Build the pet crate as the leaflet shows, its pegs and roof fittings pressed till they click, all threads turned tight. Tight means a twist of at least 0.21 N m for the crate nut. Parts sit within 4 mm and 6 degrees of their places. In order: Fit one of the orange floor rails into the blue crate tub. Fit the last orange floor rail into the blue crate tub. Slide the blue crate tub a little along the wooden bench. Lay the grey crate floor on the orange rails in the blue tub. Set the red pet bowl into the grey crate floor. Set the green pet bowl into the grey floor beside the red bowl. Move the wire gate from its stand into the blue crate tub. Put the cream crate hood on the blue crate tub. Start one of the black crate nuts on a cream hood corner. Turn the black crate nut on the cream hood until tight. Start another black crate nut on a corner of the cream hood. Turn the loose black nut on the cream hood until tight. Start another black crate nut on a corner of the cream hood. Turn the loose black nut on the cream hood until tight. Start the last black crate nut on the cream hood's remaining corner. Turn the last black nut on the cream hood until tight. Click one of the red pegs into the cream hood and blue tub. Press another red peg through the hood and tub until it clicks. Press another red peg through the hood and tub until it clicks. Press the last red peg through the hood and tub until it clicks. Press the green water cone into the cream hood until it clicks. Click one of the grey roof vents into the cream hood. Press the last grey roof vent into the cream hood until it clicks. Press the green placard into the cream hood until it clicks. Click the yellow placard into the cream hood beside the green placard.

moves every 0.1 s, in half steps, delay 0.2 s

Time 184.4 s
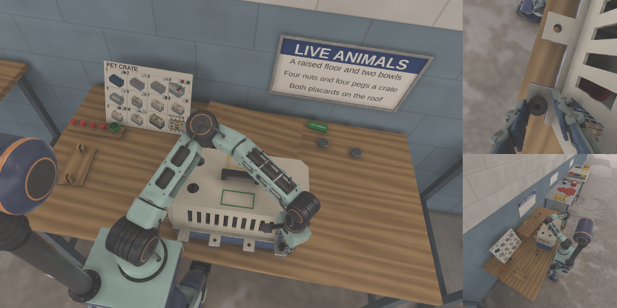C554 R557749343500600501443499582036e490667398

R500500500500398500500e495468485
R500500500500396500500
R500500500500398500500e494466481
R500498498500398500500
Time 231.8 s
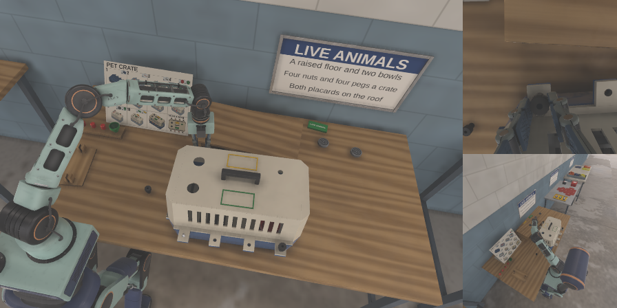C554 R484750441499600500599501487026e405657411

R500500502500606498500e485520519
R500500502500606498500
R500500502499608496500
R500500502497608496500e485524517
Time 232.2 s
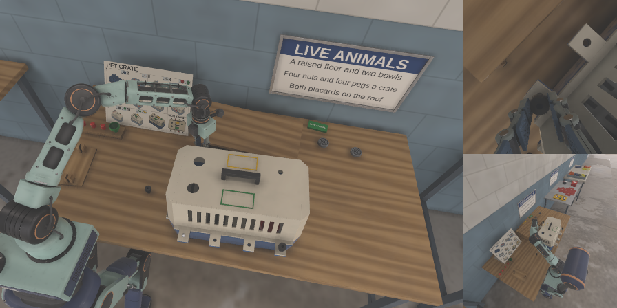C554 R483750441499600500558501419026e403661414

R500500502498606498500
R500500500498606498500
R500500500498606498500e489524516
R500500500498608498500
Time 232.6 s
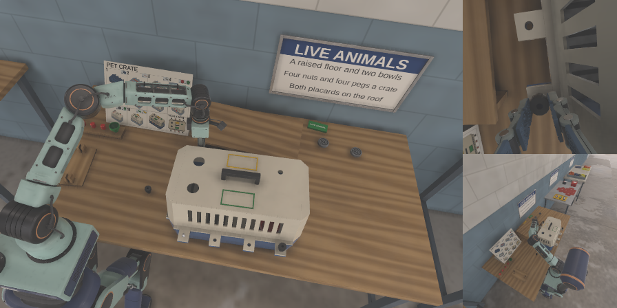C554 R483750441499600501481501402026e400665417

R500500500498608498500
R500500498498608498500e494524513
R500500498498606500500
R500500498498608500500
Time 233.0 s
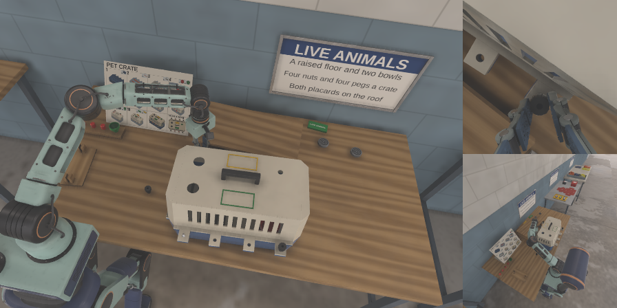C554 R484750441500600501415500448026e399670420

R498500498498608500500e498524511
R498500498498608500500
R498502498498608500500
R498502498498606500500e500520508
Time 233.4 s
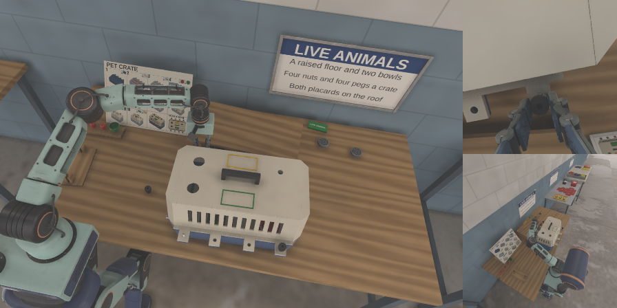C554 R484750441500600501404500527026e398674422

R498502498498600500500
R496502499498562500500
hold
hold
